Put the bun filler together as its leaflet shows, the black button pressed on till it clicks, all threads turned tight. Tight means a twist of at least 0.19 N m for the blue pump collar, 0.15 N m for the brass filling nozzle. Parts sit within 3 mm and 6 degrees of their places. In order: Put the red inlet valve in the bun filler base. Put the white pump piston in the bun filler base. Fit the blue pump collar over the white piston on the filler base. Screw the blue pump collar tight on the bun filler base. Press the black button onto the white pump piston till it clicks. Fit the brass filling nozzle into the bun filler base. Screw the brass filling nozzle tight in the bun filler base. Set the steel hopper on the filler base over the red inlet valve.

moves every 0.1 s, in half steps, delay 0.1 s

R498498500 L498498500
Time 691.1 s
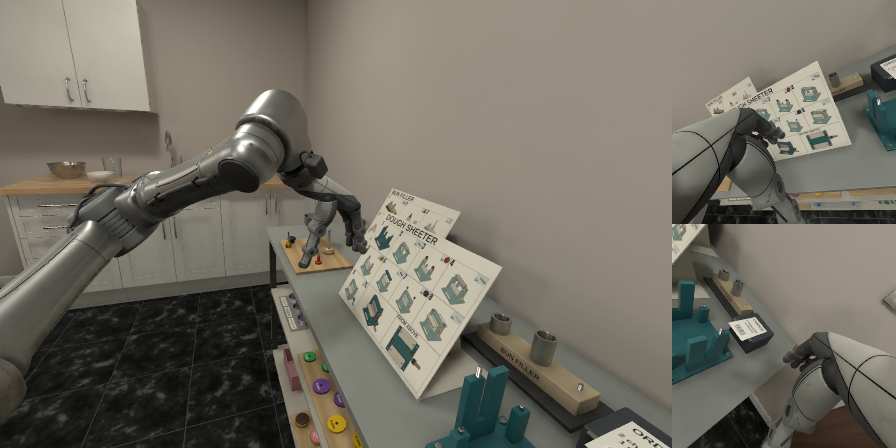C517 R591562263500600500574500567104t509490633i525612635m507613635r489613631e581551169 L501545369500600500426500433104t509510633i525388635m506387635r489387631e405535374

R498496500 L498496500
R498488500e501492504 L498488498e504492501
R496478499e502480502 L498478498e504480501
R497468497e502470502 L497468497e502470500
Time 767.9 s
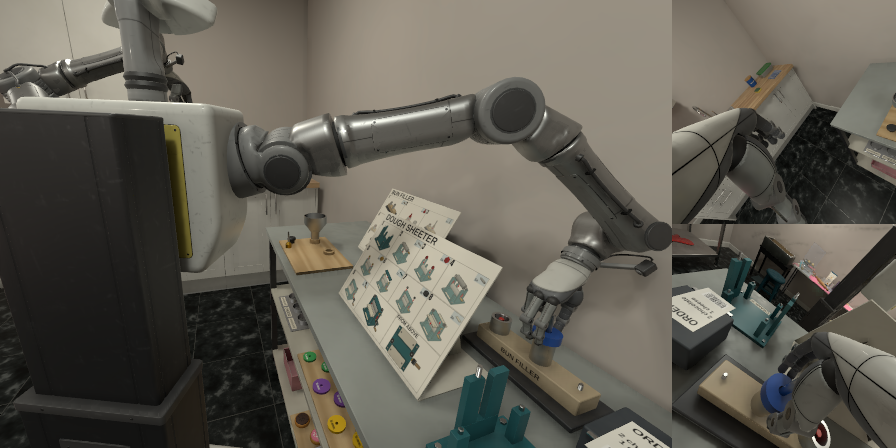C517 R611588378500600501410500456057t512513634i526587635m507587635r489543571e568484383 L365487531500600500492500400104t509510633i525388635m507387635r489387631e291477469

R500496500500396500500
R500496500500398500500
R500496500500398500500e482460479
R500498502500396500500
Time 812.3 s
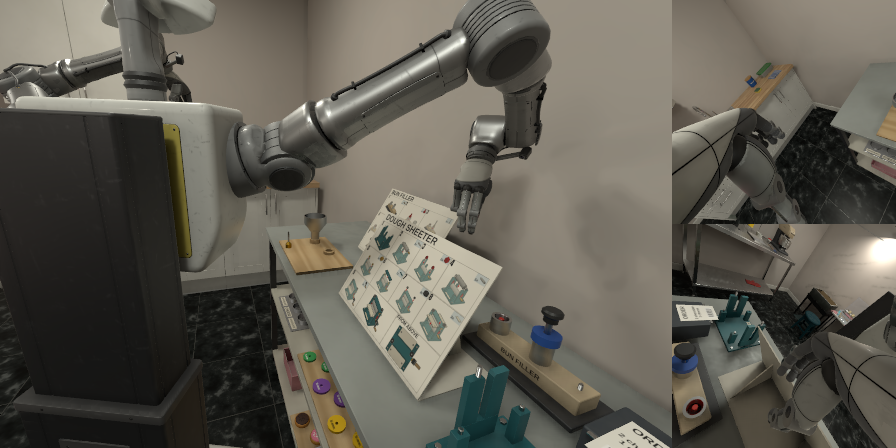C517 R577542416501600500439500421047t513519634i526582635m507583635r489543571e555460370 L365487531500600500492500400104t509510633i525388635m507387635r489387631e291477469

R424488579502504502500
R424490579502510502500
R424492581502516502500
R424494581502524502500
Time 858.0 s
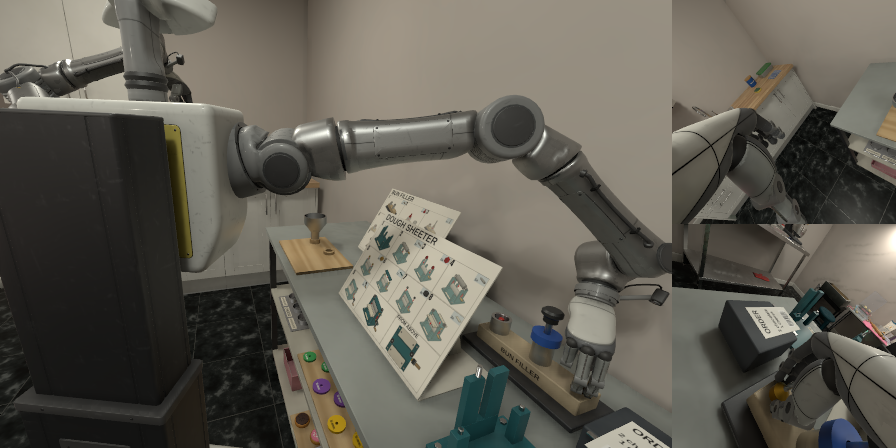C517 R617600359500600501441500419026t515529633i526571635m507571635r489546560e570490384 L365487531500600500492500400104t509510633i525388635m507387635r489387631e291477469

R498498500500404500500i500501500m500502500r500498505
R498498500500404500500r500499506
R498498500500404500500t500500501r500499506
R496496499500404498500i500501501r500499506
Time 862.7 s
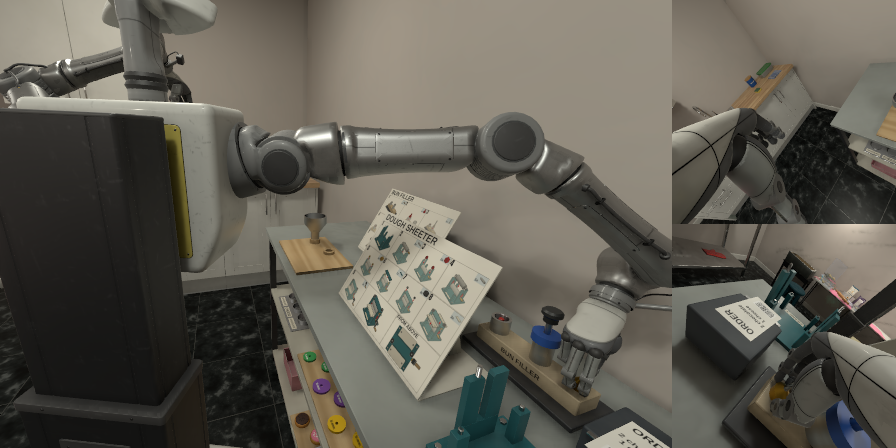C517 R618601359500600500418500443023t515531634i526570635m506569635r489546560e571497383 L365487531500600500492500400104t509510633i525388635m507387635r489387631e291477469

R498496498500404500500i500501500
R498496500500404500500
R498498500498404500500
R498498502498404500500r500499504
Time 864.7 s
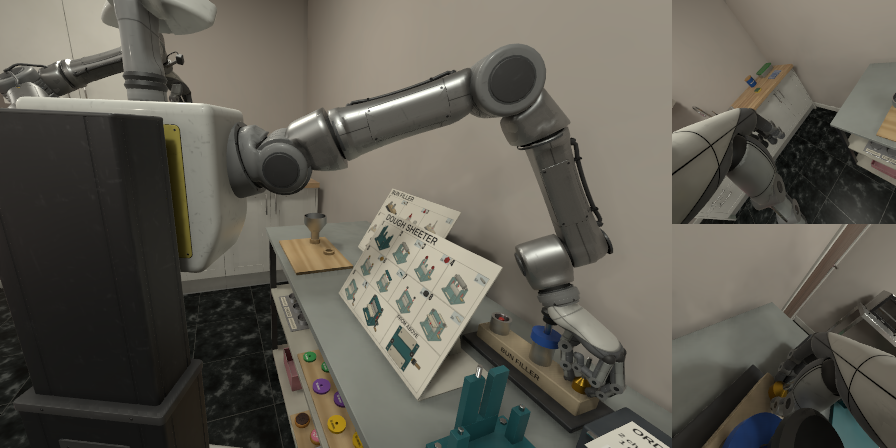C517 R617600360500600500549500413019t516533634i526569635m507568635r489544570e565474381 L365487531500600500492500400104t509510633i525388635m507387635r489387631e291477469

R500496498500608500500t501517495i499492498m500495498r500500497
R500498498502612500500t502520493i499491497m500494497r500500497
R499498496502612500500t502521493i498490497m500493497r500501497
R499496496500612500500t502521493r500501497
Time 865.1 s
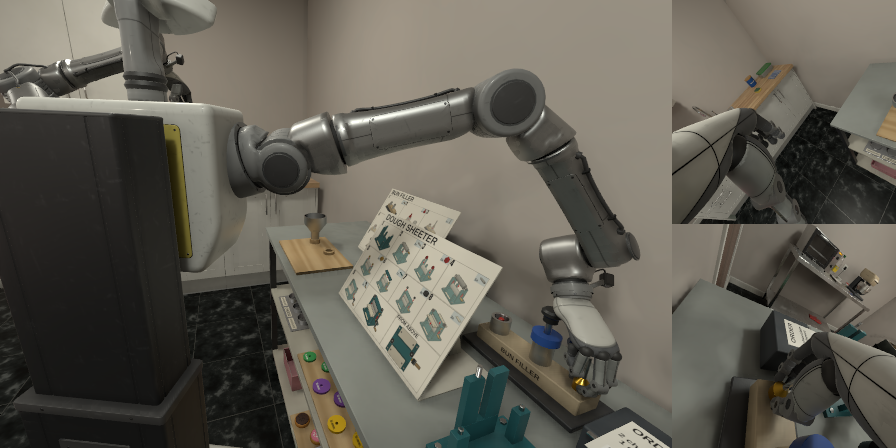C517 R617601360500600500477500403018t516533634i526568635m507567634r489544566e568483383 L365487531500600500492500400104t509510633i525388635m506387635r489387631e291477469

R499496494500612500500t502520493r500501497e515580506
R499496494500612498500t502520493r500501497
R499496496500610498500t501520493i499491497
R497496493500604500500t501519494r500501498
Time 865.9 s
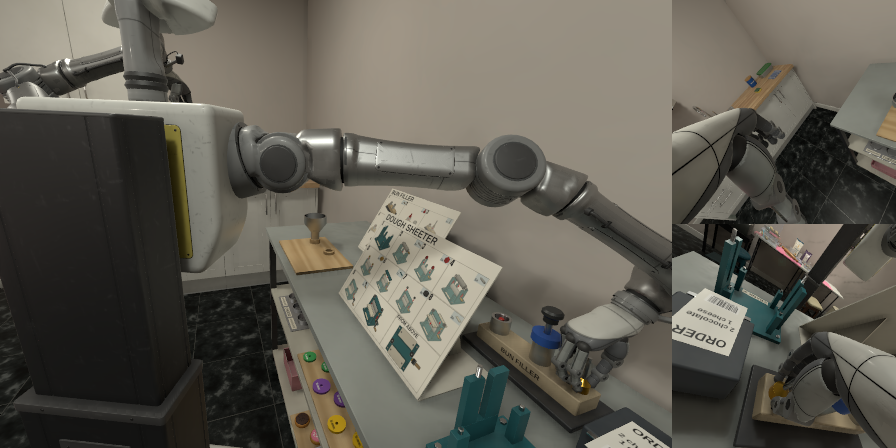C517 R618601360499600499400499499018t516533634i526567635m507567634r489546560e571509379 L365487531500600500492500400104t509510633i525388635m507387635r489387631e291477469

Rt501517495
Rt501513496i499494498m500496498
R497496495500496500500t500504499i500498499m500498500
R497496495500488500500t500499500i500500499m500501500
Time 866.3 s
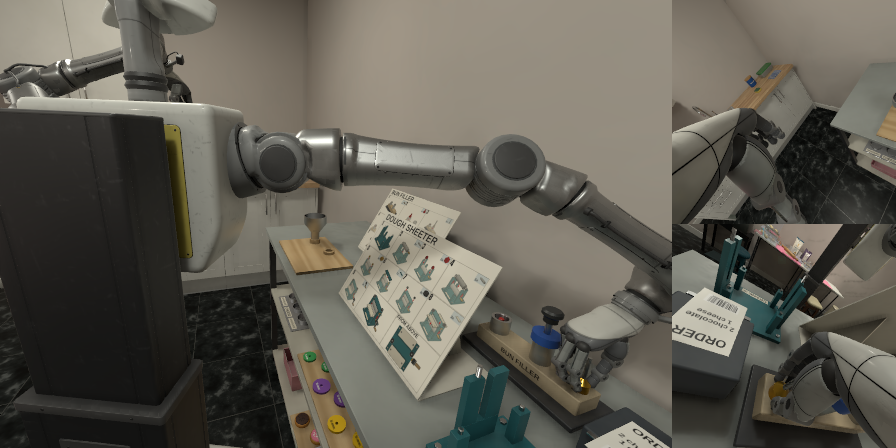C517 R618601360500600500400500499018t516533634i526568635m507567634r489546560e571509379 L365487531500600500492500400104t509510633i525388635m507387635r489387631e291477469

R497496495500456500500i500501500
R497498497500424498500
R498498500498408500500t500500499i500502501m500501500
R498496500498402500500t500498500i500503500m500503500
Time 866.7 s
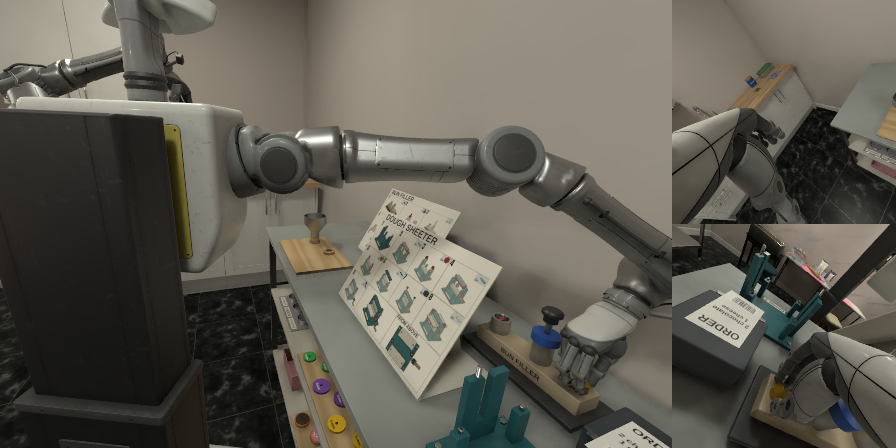C517 R618601359500600500405500469022t515531634i526569635m507569635r489546560e571503382 L365487531500600500492500400104t509510633i525388635m507387635r489387631e291477469

R498496500500402500500t500498500i500503500
R496496499500402500500t500498500
R496496499498404500500
R498496502498404500500
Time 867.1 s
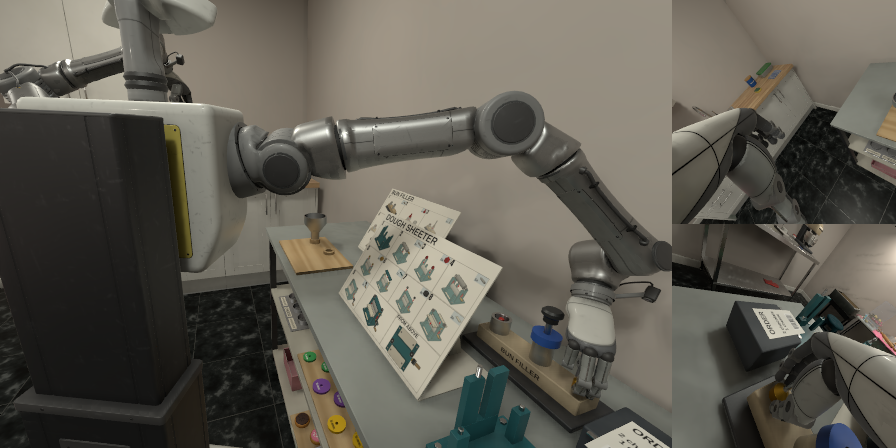C517 R617600359500600500449500414027t515529634i526572635m507572635r489546560e569488384 L365487531500600500492500400104t509510633i525388635m507387635r489387631e291477469

R498498502500404500500i500501500r500499503
R498498500500404500500m500501500r500498506
R496498499500404500500r500498508
R496498499500412500500r500498507
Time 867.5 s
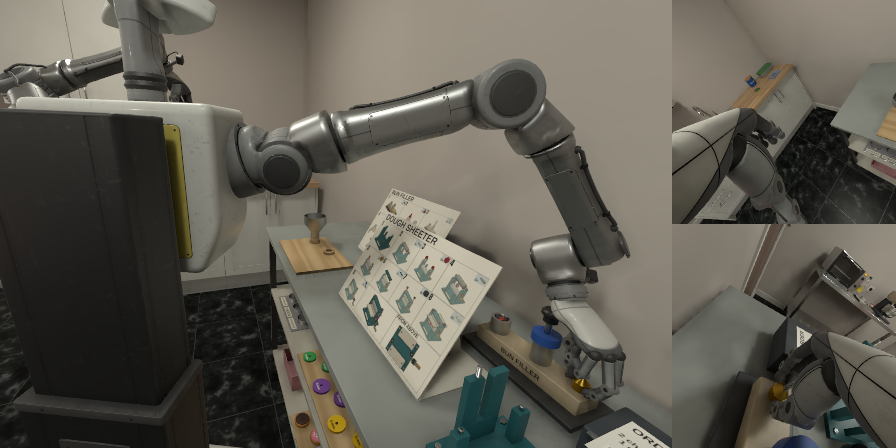C517 R617600360500600500519500402028t515528634i526573635m507572635r489545563e566477382 L365487531500600500492500400104t509510633i525388635m507387635r489387631e291477469

R496498499500444500500r500499505
hold
Rr500500502
hold
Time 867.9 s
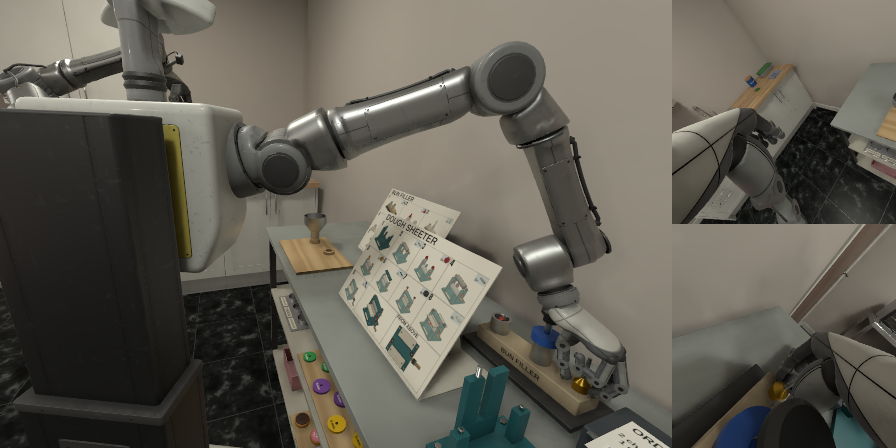C517 R617600360500600500558500419028t515528634i526573635m507573635r489543570e564473381 L365487531500600500492500400104t509510633i525388635m507387635r489387631e291477469

hold
hold
R497498497500502500500t500502500i500497500m500497500
R497498497500506500500t501504500i500495500m500496500
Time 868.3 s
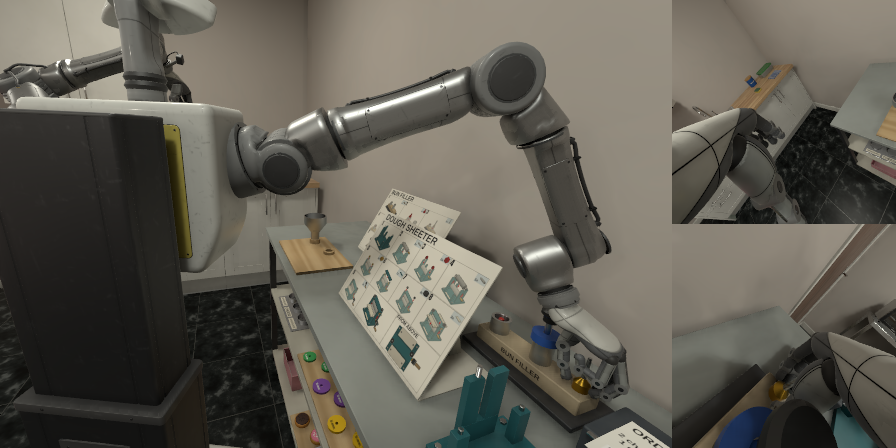C517 R617600360500600500558500418028t515528634i526573635m507573635r489543571e564473381 L365487531500600500492500400104t509510633i525388635m507387635r489387631e291477469

R498498500500508498500
R500498500500508498500t500503500i500496500m500496500
R498498500500510500500t500500501i500499500m500500501
R498498498500518500500t501510497i499494498m499496498r500500498
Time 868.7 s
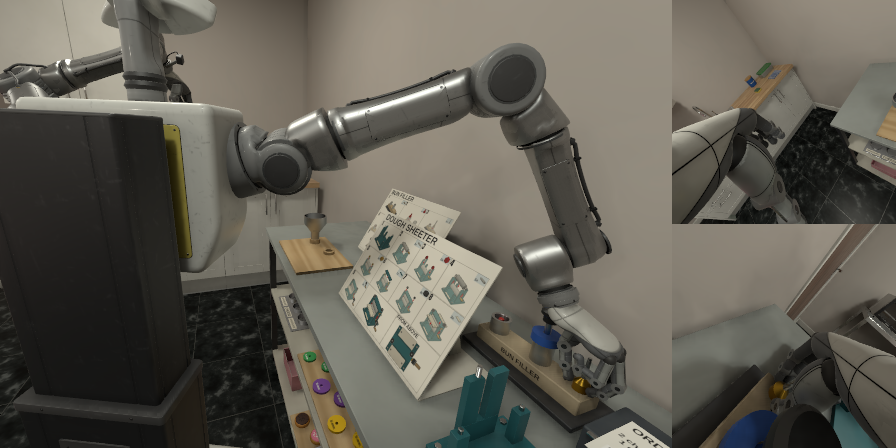C517 R617600360500600500553500415021t515532634i526569636m507569635r489543571e564474381 L365487531500600500492500400104t509510633i525388635m507387635r489387631e291477469

R499498496500554500500t502520493i498489496m499491496r500500497
R499498496500590500500t501518494i498490497
R500496498500608500500t501519493i498490497r500500497
R500496498500612500500t502522493i498489497m500492497r500500497
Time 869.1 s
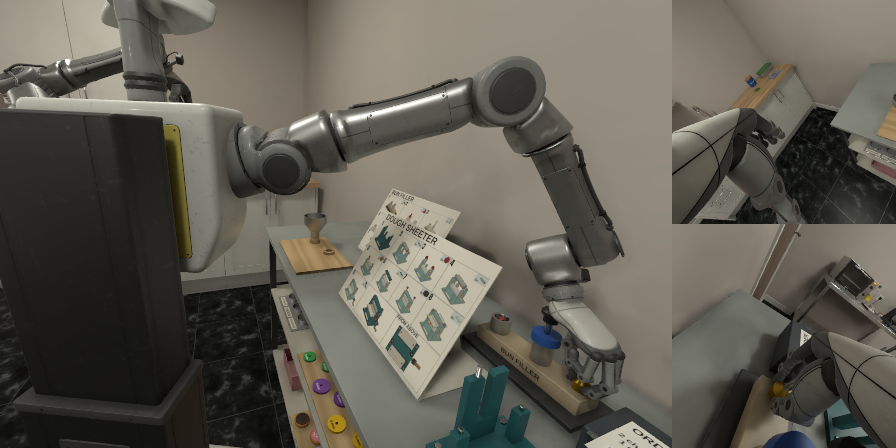C517 R617601360500600500508499400018t516533634i526567635m506567634r489543569e566478382 L365487531500600500492500400104t509510633i525388635m507387635r489387631e291477469

R499496496502612500500t502524491i498488496m500491496r500500497
R499496496502612498500t502526490i498487495m500490495r500501497
R499496496500612498500t502524491i498488496m500491496r500501497e515576506
R499496494500612500500t501522492i498489496m500492497r500501497
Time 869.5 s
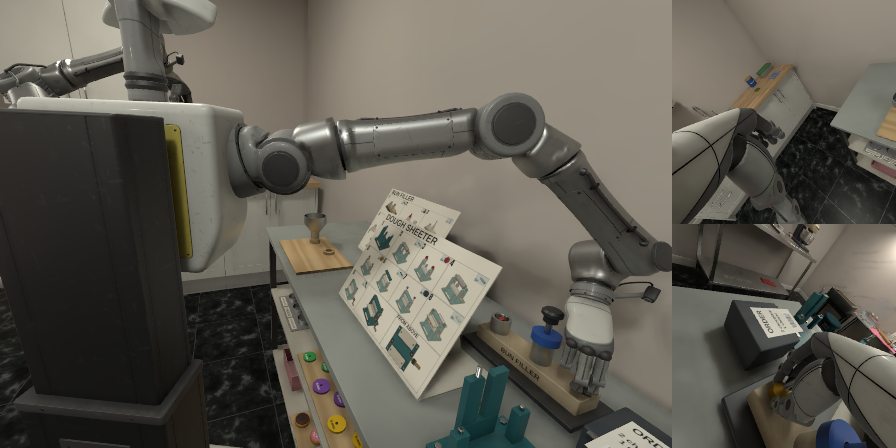C517 R617601360500600500432500427017t516533634i526567635m506566634r489544565e570491384 L365487531500600500492500400104t509510633i525388635m507387635r489387631e291477469

R499496496500612500500t501521493i498491497m500493498r500501497
R497496493500604500500t501519494m500493498
R497496493500564498500t501518494i498491497m500494497r500501498
R497496493500524498500t500517494m500494497r500501499
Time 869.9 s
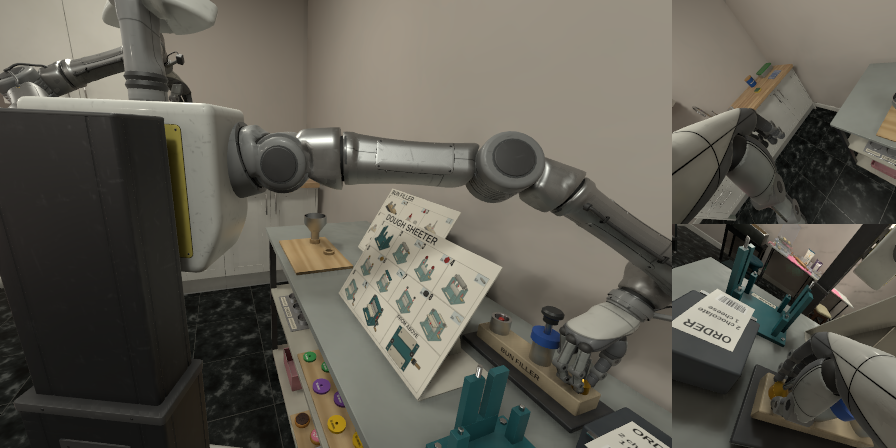C517 R618601360499600499400499495017t516533634i526567635m507567635r489545561e571507380 L365487531500600500492500400104t509510633i525388635m507387635r489387631e291477469

Rt500516495i498492498r500501499
R497496495500500500500t500516495m500494498
Rt500519494i498491497
Rt500514496i498493498m500495499
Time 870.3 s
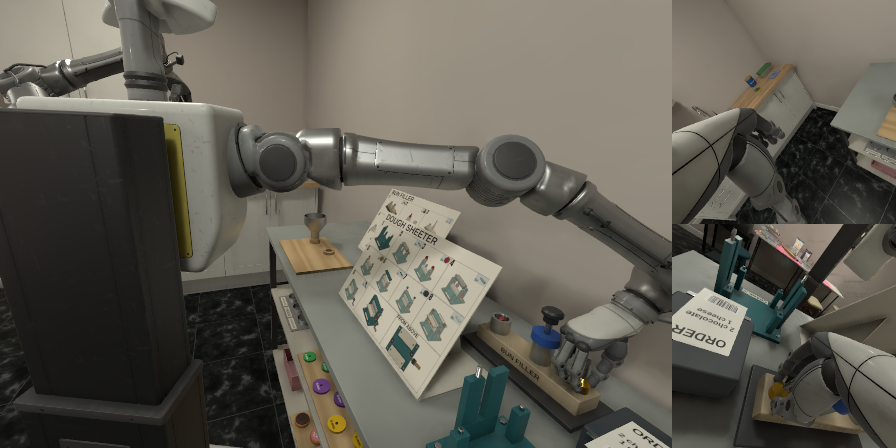C517 R618601360500600500400500499018t516533634i526567635m507567634r489546560e571509379 L365487531500600500492500400104t509510633i525388635m507387635r489387631e291477469

R497496495500498500500t500505499i499498499m500498499
R497496495500488500500t500499500i500501500m500500499
R497498495500456498500
R498498498500424498500i500501500m500501500
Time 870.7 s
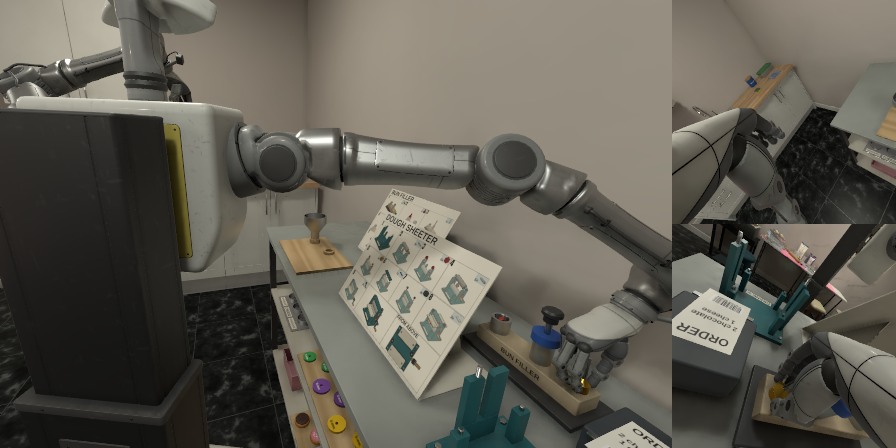C517 R617601359500600500400500491021t515531634i526568635m507568634r489546560e571508379 L365487531500600500492500400104t509510633i525388635m507387635r489387631e291477469

R498496500498408500500t500500499i500502500m500501500
R498496500498404500500t500498500i500504500m500503500
R498496502500404500500t500497500m500503500
R496496499500404500500m500502500
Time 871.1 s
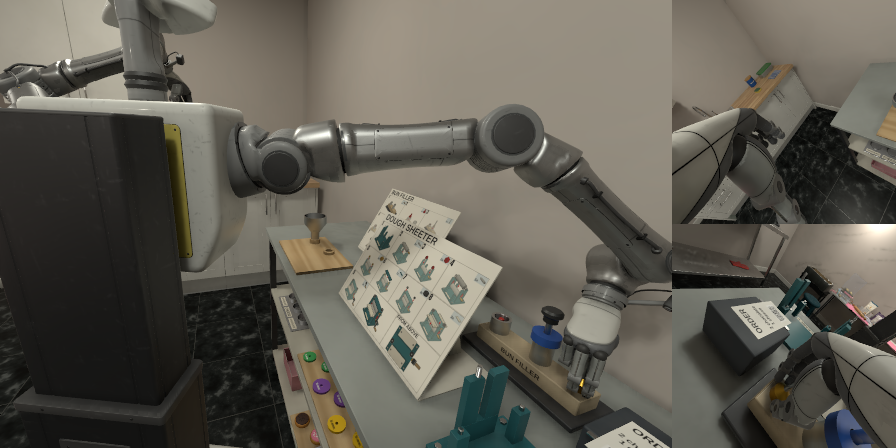C517 R618601359501600500428501431025t515530634i526571635m507571634r489546560e571496384 L365487531500600500492500400104t509510633i525388635m507387635r489387631e291477469

R496496499498404500500t500499500i500502500r500499503
R498498500498402500500m500501500r500498506
R498498502500402500500r500497507
R498498502500404500500m500501500r500499506
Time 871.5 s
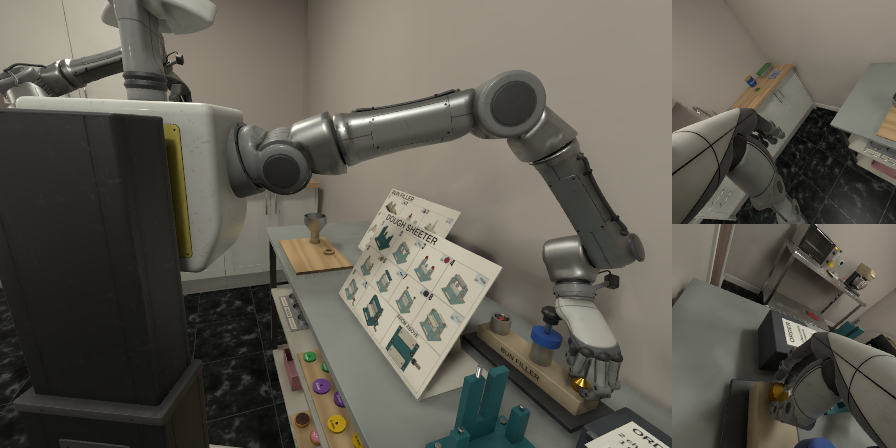C517 R617601359500600500492500400028t515528634i526573635m507572634r489544564e568482383 L365487531500600500492500400104t509510633i525388635m507387635r489387631e291477469

R496498499500406500500m500501501r500500505
R496498499500412500500i499500500
R496498499500444500500r500500502
hold
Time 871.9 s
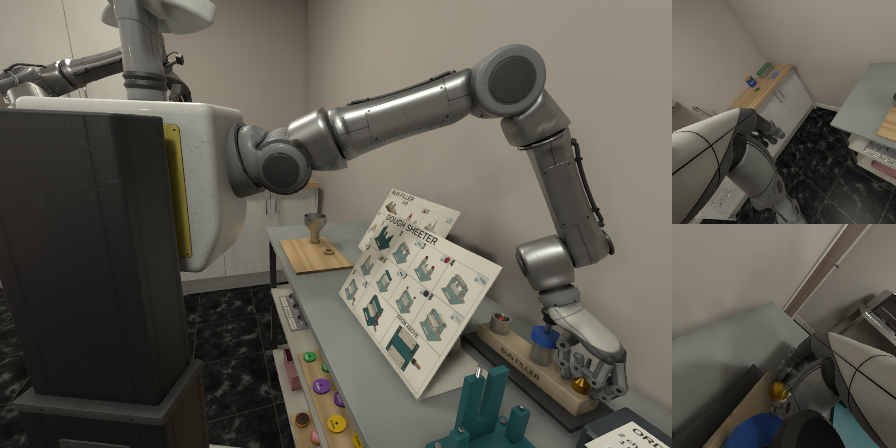C517 R617601360499600500555501417029t515528634i526573635m507574635r489544570e565474381 L365487531500600500492500400104t509510633i525388635m507387635r489387631e291477469

Rt500500501
R498498498r500500501
hold
hold
R497496497500502498500t501504500i500497500m500496500
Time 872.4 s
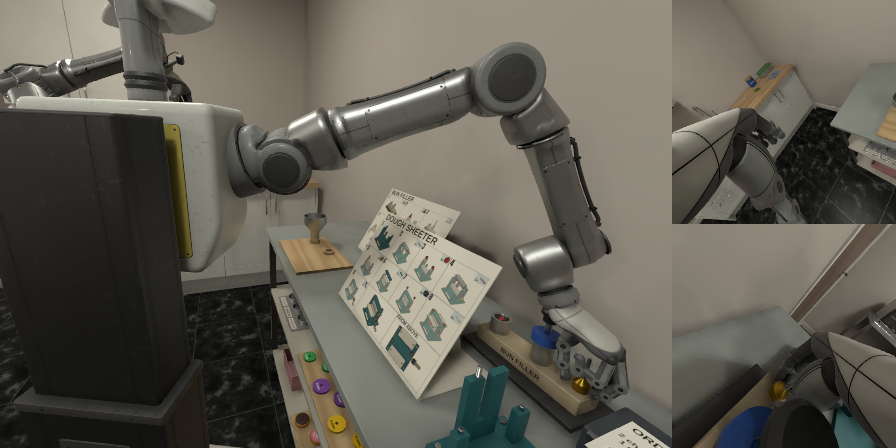C517 R617601360500600500558500419029t515528635i525573635m507574635r489544571e564473381 L365487531500600500492500400104t509510633i525388635m507387635r489387631e291477469

R498498498500506498500t501506500i500496500m500495500
R498498498500508500500t501506500i500496500m500495500
R498498500500508500500t501505500i500496500m500495500
R498498498500506500500t501507498m499496499
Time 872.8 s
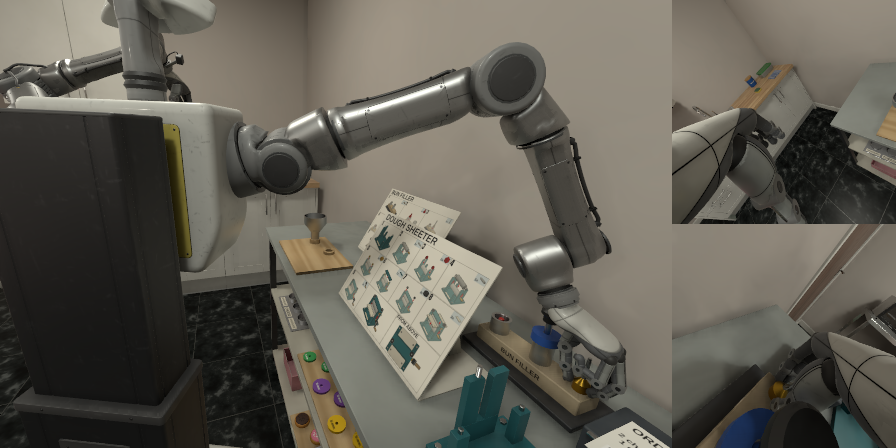C517 R617600360500600500555500417022t515532635i525570635m507570636r489544572e564473381 L365487531500600500492500400104t509510633i525388635m507387635r489387631e291477469

R498498498500508500500t502523492i499490497m499489495r500500497
R498498500500514500500t504537483i498483493m499483491
R500498498500526500500t505540480i497481492m499482491r500500497
R501498496500558500500t505540480i496480492m499482491r500500497
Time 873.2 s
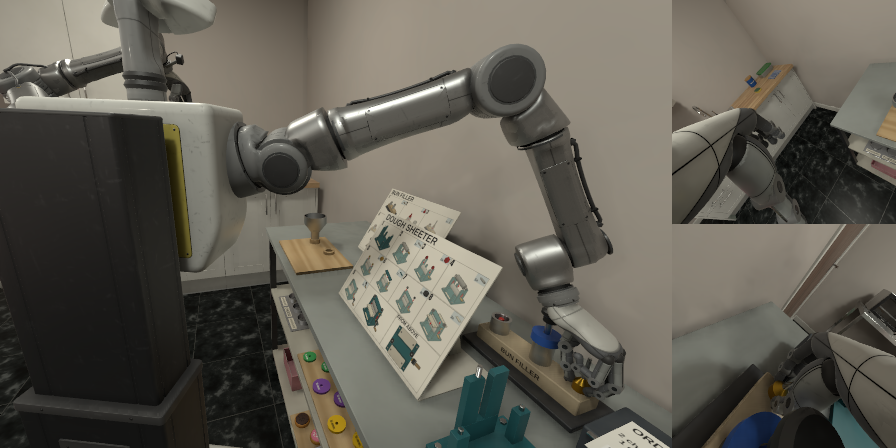C517 R617601360500600500549500413017t516535634i526569635m507567635r489544569e565474381 L365487531500600500492500400104t509510633i525388635m507387635r489387631e291477469

R503496497500590500500t505540480r500500497
R501496494500606500500t505539481r500500497
R499496494500608498500t505540480i497481493r500501497
R499496496500610498500t505540480r500501497
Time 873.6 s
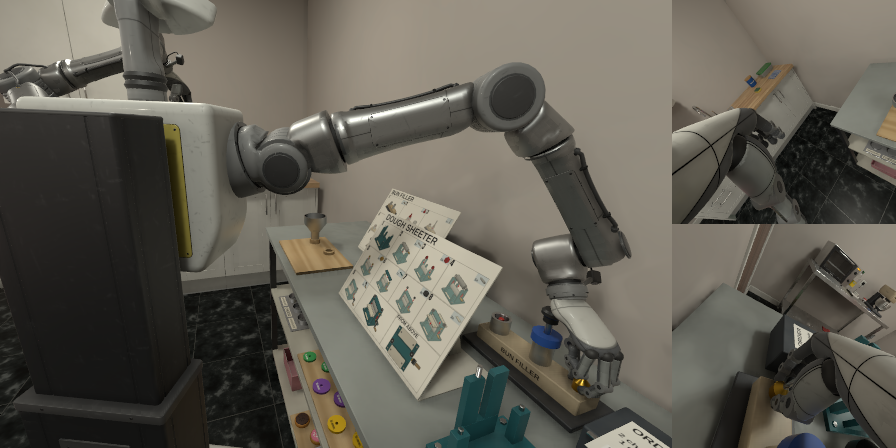C517 R617601360500600500494500400016t516535634i525567635m506567635r489544566e567481383 L365487531500600500492500400104t509510633i525388635m507387635r489387631e291477469

R497496495500612500500t505541480i497483494m499481491r500501497
R493496496502612500500t505540480i497486495m499478490r500501497e516580504
R490498498502610500500t504540480i497489495e511582498
R489496504502610500500t504540480i498493497m499477489r500501498e503580480
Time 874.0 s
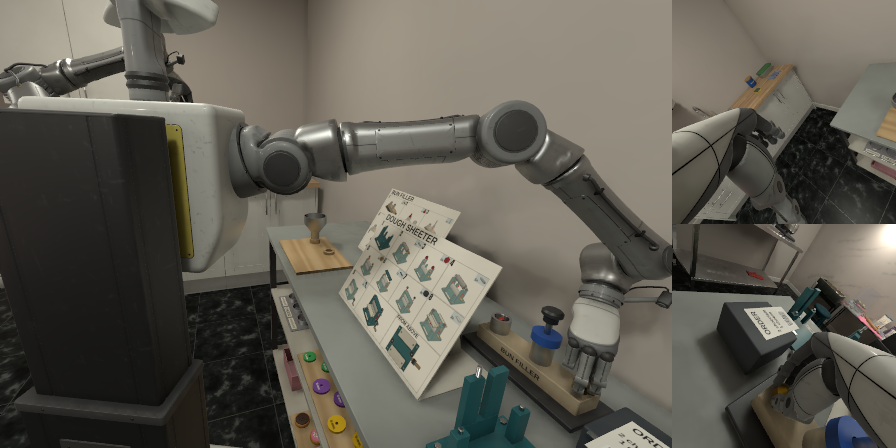C517 R619601358500600499423500436012t516536634i525560633m506569635r489545562e571496383 L366487530500600500492500400104t509510633i525388635m507387635r489387631e291477469

R488496508502602500500t504537481i499495498m499476488r500501499
R490496510502566498500t504536482i499493497m499478490
R493496515504526499500t504534482
Rt504534482
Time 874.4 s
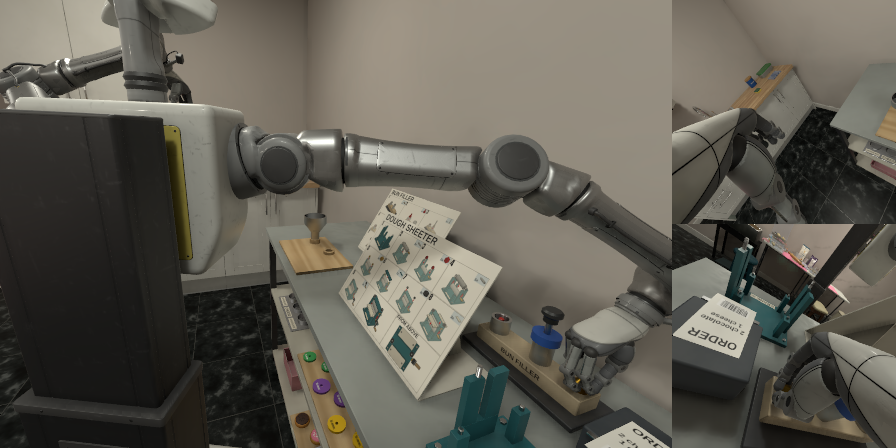C517 R618601357500600498400500497005t517540633i523554631m512569635r489546560e571509379 L365487530500600500492500400104t509510633i525388635m507387635r489387631e291478469

Rt504535482
R495496503500500500500t504534482
Rt504534482
Rt504534482i499495498m497475489
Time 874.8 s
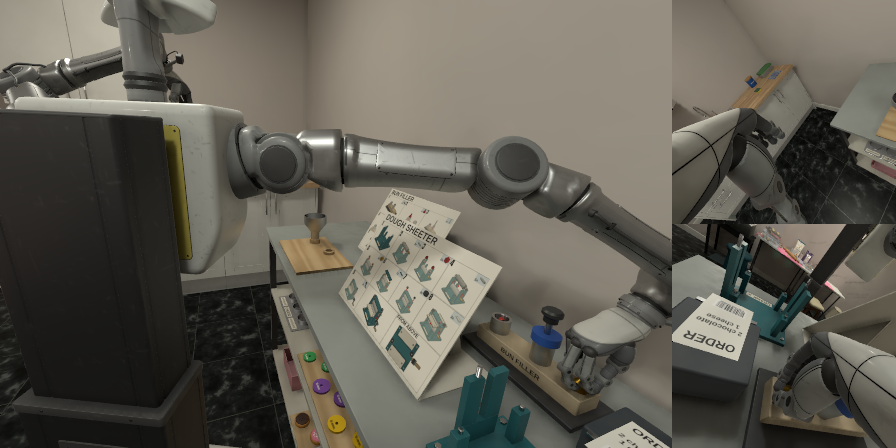C517 R618601356500600498400500498002t517543632i523553630m508570636r489546560e571509378 L365487530500600500492500400104t509510633i525388635m507387635r489387631e291478469

Rt504532482
Rt504532483i499493497
Rt503528484i499489495
hold
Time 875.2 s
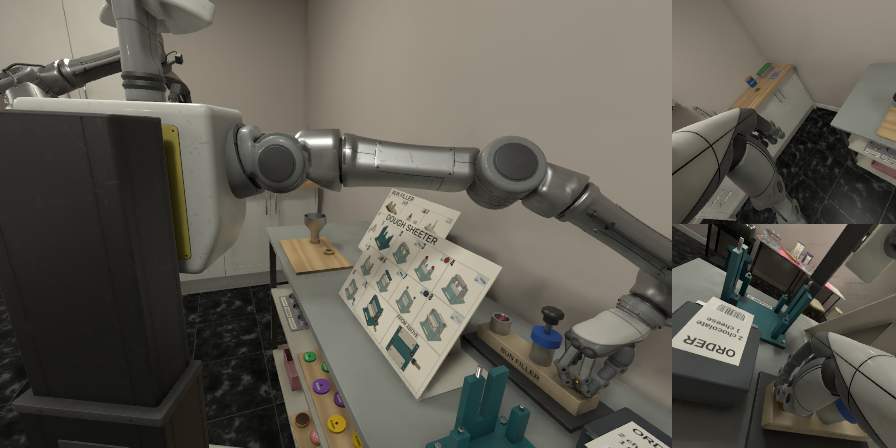C517 R617600355499600498400499498000t519550630i524559632m500565635r489546560e571509378 L365487530500600500492500400104t509510633i525388635m507387635r489387631e291477469

Ri498487495
R507498516t505522487i497489496
R505498522504498499500t502508495i499497499m506487494r500499503
R504498528505496497500t498486502i501509502m506500498r500499506
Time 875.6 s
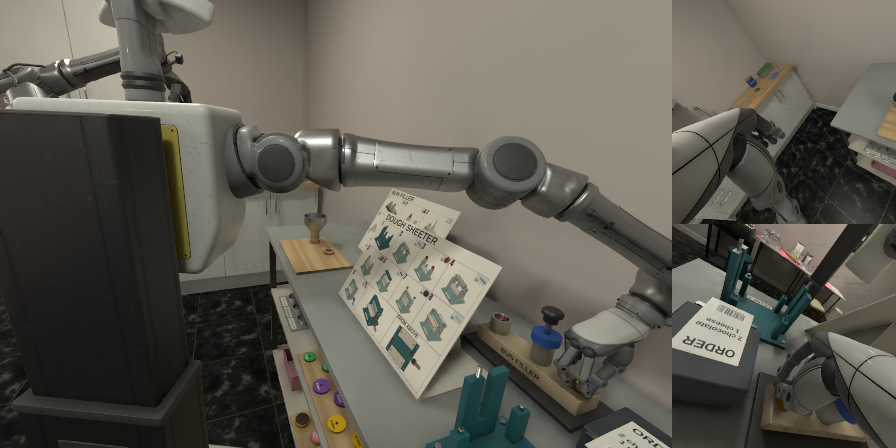C517 R617600356499600498400499498000t519552630i526560633m500565635r489546560e571510378 L365487530500600500492500400104t509510633i525388635m507387635r489387631e291477469

R502498525504496499500t495474504i502515503m505508500r501496508
R501498523504486499500t495471505m502510500r500498508
R501498521502458498500t494468506i500508501m502509501
R503498521502432498500t494466506i499502500m501503500
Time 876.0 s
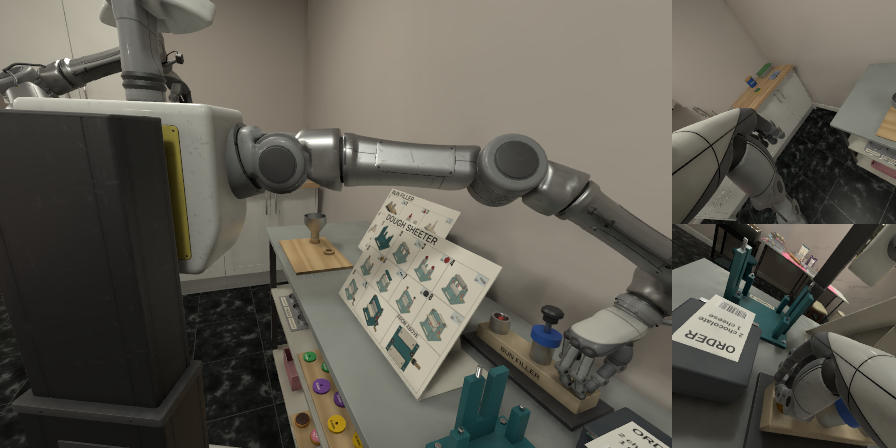C517 R617601356499600499400499492008t519548628i527573636m506571635r489543568e571508379 L365487530500600500492500400104t509510633i525388635m507387635r489387631e291477469

R502500519502422500500t494468505r500500501
R501500521504420501500t494469505
R499502522504418501500i500499499
R496502528504426501500
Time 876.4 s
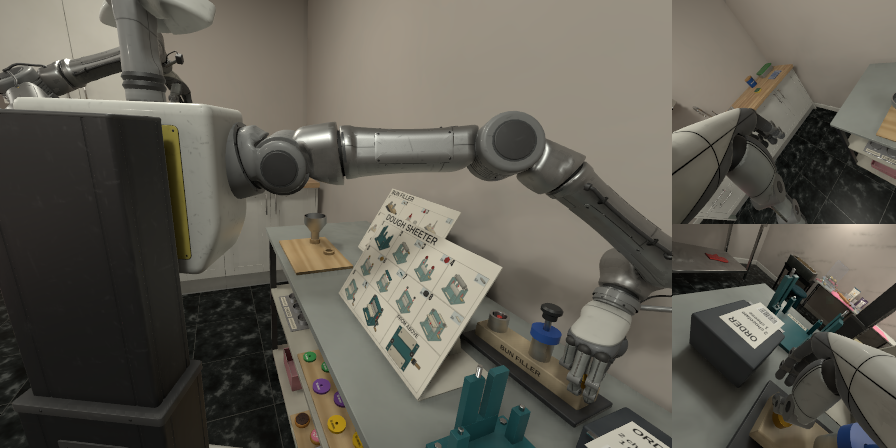C517 R618600356501600498417500444021t517537631i526575636m507574635r489543571e571497383 L365487530500600500492500400104t509510633i525388635m507387635r489387631e291477469

R491502531503456503500t495470504i500499500
R492504527502482502500
Rt495472502
Rt495471502
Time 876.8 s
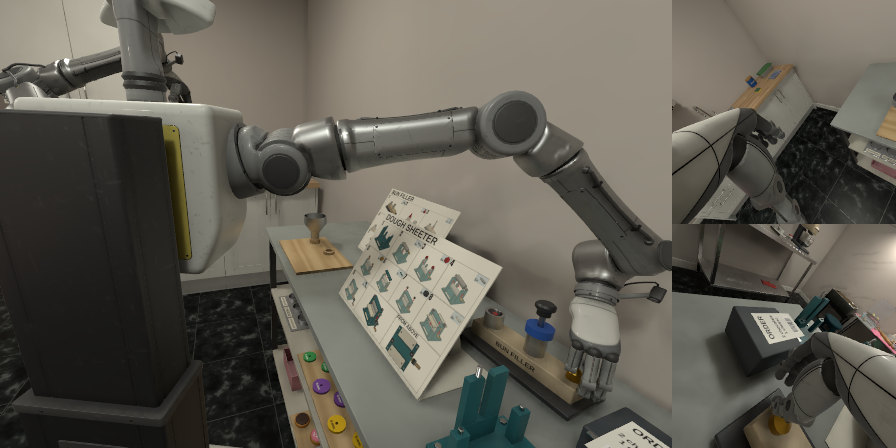C517 R618600358501600499440499420023t516534633i526574636m507574635r489543571e570490384 L365487530500600500492500400104t509510633i525388635m507387635r489387631e291478469

R494504517504498501500t498487503i500497500m500498501
R494504517504500501500t499496502i500494500m500496500
R494504515502504500500t499498502i500494500m500495500
R493504511502504502500t499498502i500494500m500494500
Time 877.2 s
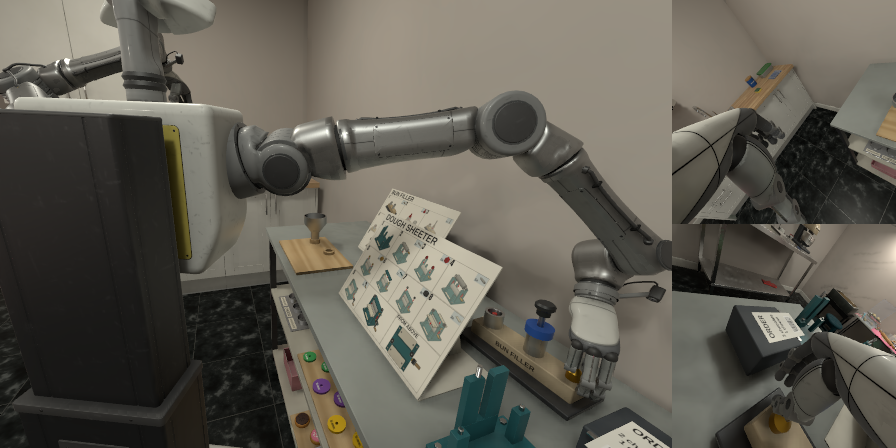C517 R618600358501600499440500420018t516537633i526571636m507572636r489543571e570490384 L365487530500600500492500400104t509510633i525388635m507387635r489387631e291477469

R494502507502504502500t499497502i500494500m500495500
R495502505502506500500t499497502i500494500m500495500
R495500503500508500500t499498502i499493500m500494500
R495500503500514500500t500498502i499493500m500495500
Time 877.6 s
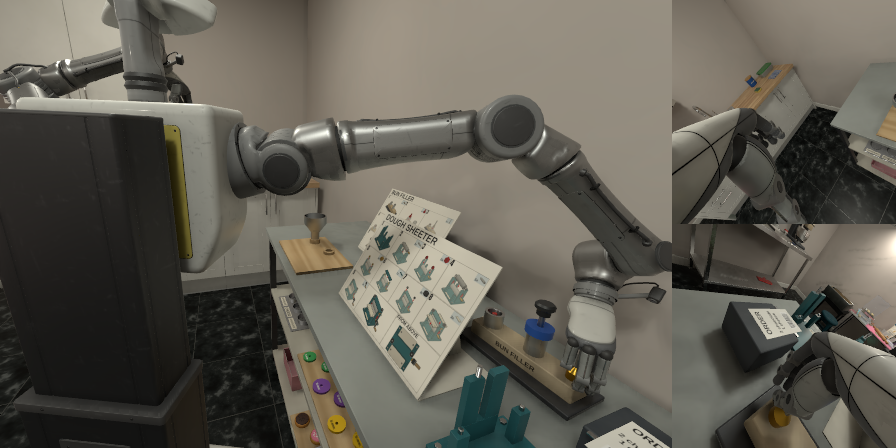C517 R618600360500600500436500423005t517543633i526564636m507566635r489543571e570492384 L365487531500600500492500400104t509510633i525388635m507387635r489387631e291477469

R496500501500524500500t500500502i500493500m500495500
R498500500502536500500t500501501i500495499m500494500
R498500498500546500500t500502501m500494500
R499500496500550500500t500505498i499496498m500497498
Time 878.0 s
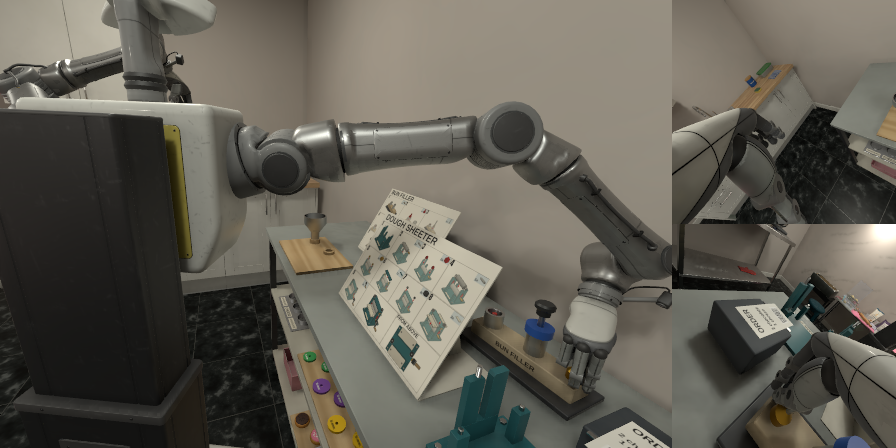C517 R617600360500600500423500436000t517544634i526556636m507559636r489543571e570495384 L365487531500600500492500400104t509510633i525388635m507387635r489387631e291477469

R498498498500552498500t502519492i497490496m499492495r500501498
R498498498500552498500t502516494i498491497m499494497r500500497
R497498497502550500500t501509497i498494498m499497499r500500497
R497498495502550500500t500502500i499497499m500501501r500500497
